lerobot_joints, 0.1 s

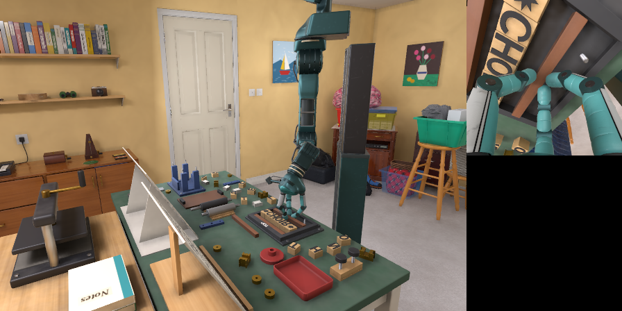R joints -93 -3 103 -32 -71 -129, 120 341 29, 2 4 -100, -71 -71 -5, 13, tips 0 -21 152, 10 6 149, -10 6 149. Torso joints 792. Base. Camera 52 1331 526, 27 -93 -26, -96 -27 -3
{"j1.pos": -93.2, "j2.pos": -2.9, "j3.pos": 103.2, "j4.pos": -31.8, "j5.pos": -71.3, "j6.pos": -129.1, "grip.pos": 9, "thumb_x.pos": 0.0, "thumb_y.pos": -21.0, "thumb_z.pos": 152.4, "index_x.pos": 10.0, "index_y.pos": 5.8, "index_z.pos": 149.1, "middle_x.pos": -10.0, "middle_y.pos": 5.8, "middle_z.pos": 149.4, "t1.pos": 792.1, "forward.pos": 0.0, "left.pos": 0.0, "turn_left.pos": 0.0}

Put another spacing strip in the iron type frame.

{"j1.pos": -93.6, "j2.pos": -2.8, "j3.pos": 101.9, "j4.pos": -32.4, "j5.pos": -70.7, "j6.pos": -128.3, "grip.pos": 0, "thumb_x.pos": 0.0, "thumb_y.pos": -11.9, "thumb_z.pos": 149.0, "index_x.pos": 6.3, "index_y.pos": 3.3, "index_z.pos": 147.4, "middle_x.pos": -6.5, "middle_y.pos": 3.4, "middle_z.pos": 147.2, "t1.pos": 792.1, "forward.pos": 0.1, "left.pos": 0.0, "turn_left.pos": 0.0}
